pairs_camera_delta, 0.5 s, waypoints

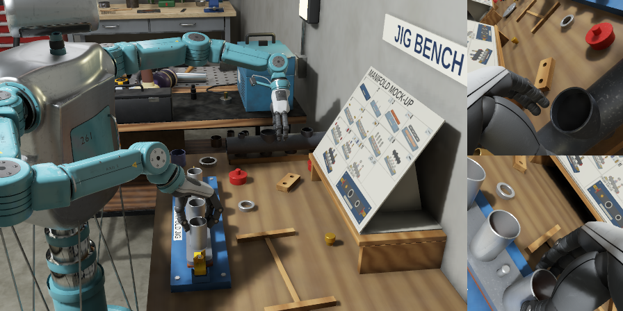R -82 155 1126, 2 91 42, 90 -20 39, 36, tips 15 19 124, 22 69 125, 4 70 125. L 148 -78 1616, 1 91 42, -13 -42 90, 70, tips 15 -4 125, 21 -90 125, 4 -90 126. Base. Camera 713, -1 -90 -43

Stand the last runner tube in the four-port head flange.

R: position x=+0 y=+0 z=+0 rotation rx=+0.2 ry=-0.3 rz=+0.7 grip=+15 thumb thumb_x=+0 thumb_y=-6 thumb_z=+0 index index_x=+0 index_y=+10 index_z=+0 middle middle_x=+0 middle_y=+9 middle_z=+0 | L: position x=+0 y=+38 z=+18 rotation rx=+0.2 ry=-0.4 rz=-0.5 grip=-11 thumb thumb_x=+0 thumb_y=-3 thumb_z=+0 index index_x=+0 index_y=+3 index_z=+0 middle middle_x=+0 middle_y=+3 middle_z=+0 | base forward=+0 left=+0 turn_left=+0.0
